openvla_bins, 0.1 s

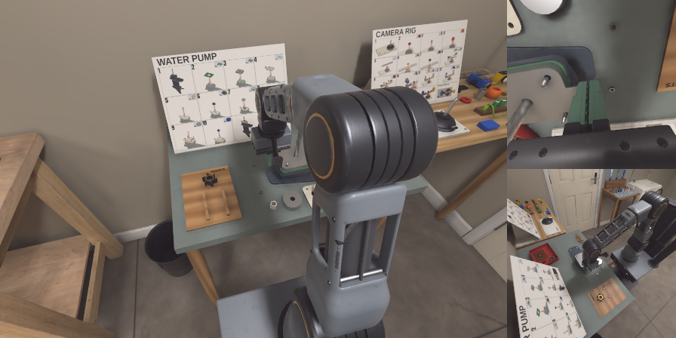R 47 -30 696, 1 66 75, -96 21 -16, 1. Base. Head -14 49. Camera 590, 0 -66 -75

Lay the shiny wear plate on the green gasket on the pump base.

128 128 128 128 127 128 39 128 128 128 128 128
